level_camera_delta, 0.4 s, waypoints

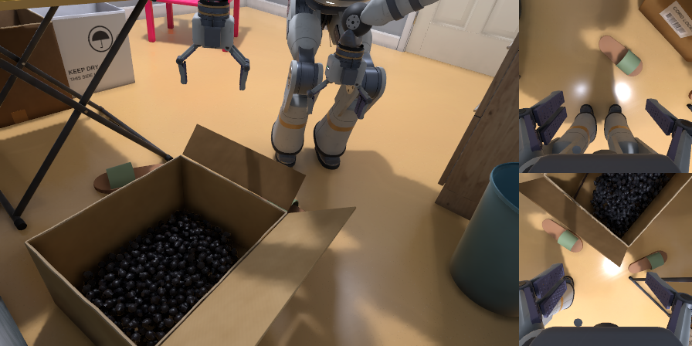R -79 309 732, 0 100 1, -100 0 -5, 120. L 230 383 784, 0 100 1, -100 0 -5, 120. Camera 707, 5 60 80, 100 -9 0

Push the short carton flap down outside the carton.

R500539499500500500500 L500539499
